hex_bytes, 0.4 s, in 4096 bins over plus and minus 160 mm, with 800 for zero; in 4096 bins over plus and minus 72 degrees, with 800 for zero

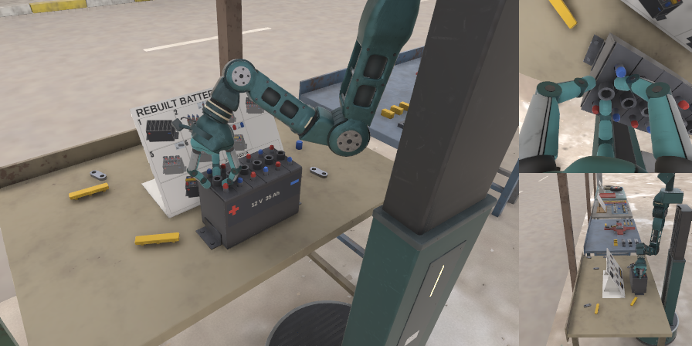R -97 495 683, 1 100 0, 82 -1 57, 31, tips 0 -24 152, 20 11 151, -20 12 151. Base. Camera 664, 0 57 82, 100 -1 0

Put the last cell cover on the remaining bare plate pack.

7FC80874C800800800BA980080080081180A7FF7F38087FF800800800
